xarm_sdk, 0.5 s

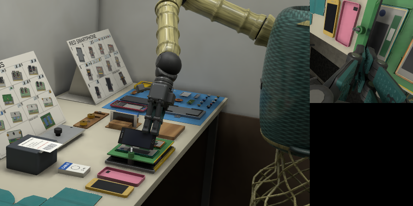R 556 306 917, 12 56 -82, -18 -80 -57, 2. Base. Camera 372 1863 1494, 11 -95 -30, -99 -13 7
arm.set_servo_cartesian([556.0, 306.1, 917.2, -145.3, -0.1, -12.5])
arm.set_gripper_position(14)
base.move(0.0, 0.0, 0.0)

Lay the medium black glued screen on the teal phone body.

arm.set_servo_cartesian([557.4, 307.3, 902.8, -144.8, -0.2, -13.0])
arm.set_gripper_position(0)
base.move(0.2, 0.0, 0.0)
